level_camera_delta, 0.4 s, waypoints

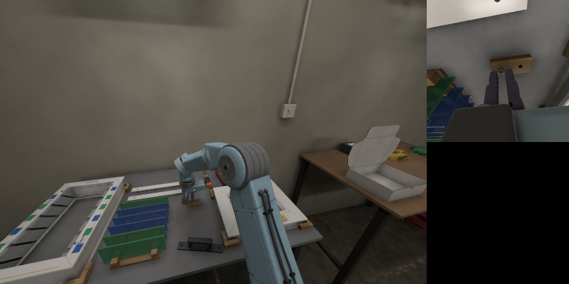R -118 521 515, -1 100 1, 96 1 28, 12. Camera 557, 0 40 92, 100 0 0

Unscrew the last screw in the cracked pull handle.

R515434493500512500500
